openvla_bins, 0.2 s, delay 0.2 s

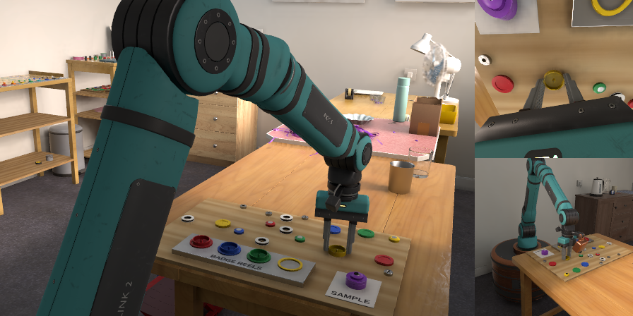R 224 197 1044, -3 96 28, -97 -9 21, 39. Camera 508, 3 -96 -29

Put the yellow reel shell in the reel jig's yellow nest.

122 114 120 128 128 128 78
